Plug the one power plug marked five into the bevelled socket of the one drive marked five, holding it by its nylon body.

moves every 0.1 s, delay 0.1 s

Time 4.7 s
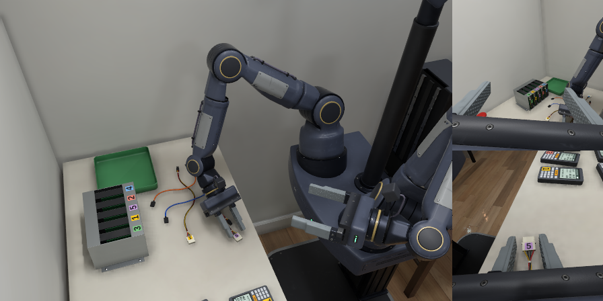C544 R509762433548558434419500441034e500657500 L538666384410507542543523588110e627619414

hold
hold
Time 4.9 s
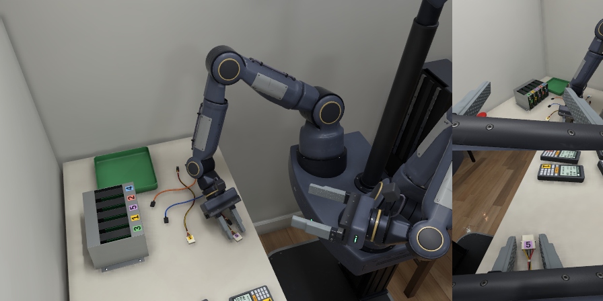C544 R509763433548558434419500441034e499658500 L538666384410507542543523588110e627619414

R501500500499500500479
hold
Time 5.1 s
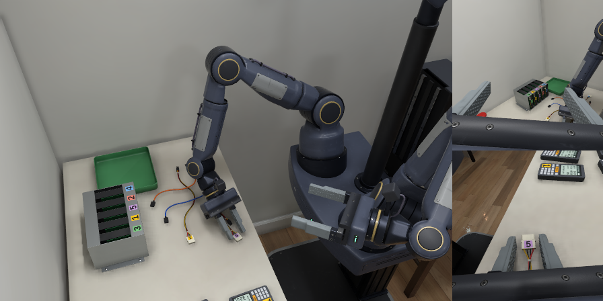C544 R509763433548558434419500442034e499658500 L538666384410507542543523588110e627619414

hold
hold
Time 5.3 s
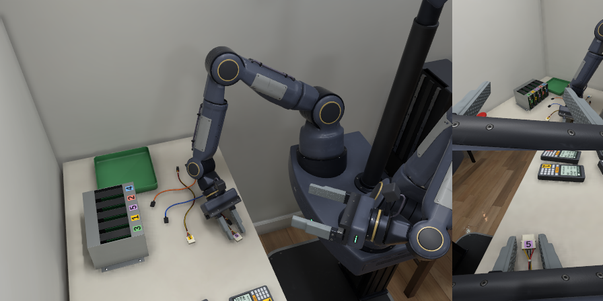C544 R509764433548557433419499441025e499659500 L538666384410507542543523588110e627619414

hold
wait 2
R500495501500500500490
